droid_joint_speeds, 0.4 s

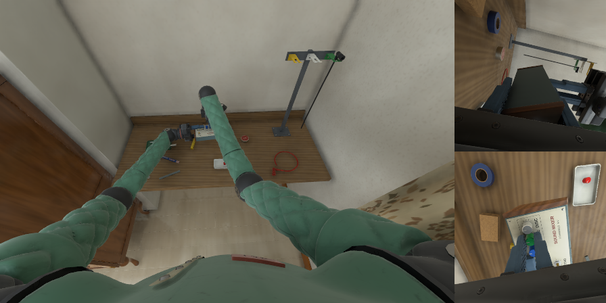R joints 37 -13 -14 68 -1 -106 103, 905 50 183, 0 0 -100, -99 -11 0, 14. L joints 35 19 -34 52 128 -70 -15, 912 101 132, 12 -99 1, 0 1 100, 58. Torso joints 945. Camera 165 -2 898, 60 -4 -80, -6 -100 0

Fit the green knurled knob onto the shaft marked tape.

[0.00, 0.00, 0.00, 0.00, 0.00, 0.00, 0.00, 0.51, 0.00, 0.00, 0.00, 0.00, 0.00, 0.00, 0.00, 0.56, 0.000]
